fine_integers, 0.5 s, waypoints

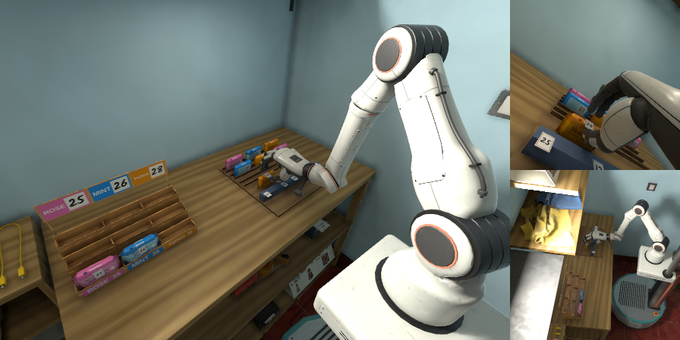R 670 -63 901, 62 8 -78, 78 10 62, 36, tips 21 38 177, 33 95 178, 9 95 177, -14 57 94, -30 55 85. Base. Camera 56 459 1493, 65 -48 -59, -57 -82 4
66974,-6323,90078,17251,19656,6829,3569,2073,3787,17680,3317,9505,17783,863,9468,17748,-1402,5712,9375,-3015,5531,8457,0,0,0

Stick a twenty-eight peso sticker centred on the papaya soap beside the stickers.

67760,-6088,87836,19418,22275,2834,3630,2056,3816,17672,3314,9510,17781,860,9472,17744,-1408,5729,9377,-3040,5598,8371,-7,23,0
